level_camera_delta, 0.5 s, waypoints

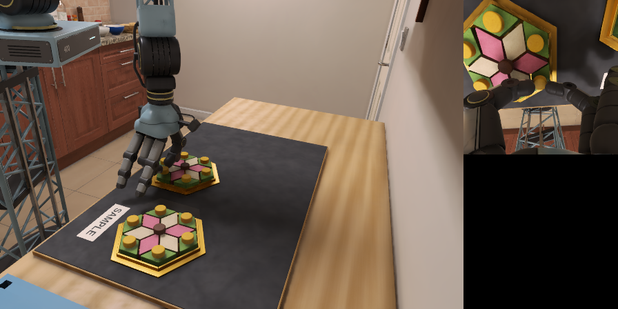R -150 426 735, 0 100 0, -48 0 -87, 15, tips 0 -21 158, 30 115 166, 0 17 160, -30 111 167. Camera 478, 2 46 89, 100 -5 0

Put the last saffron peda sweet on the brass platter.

R500507499500500500502t500499500i500501500m500501500r500501499
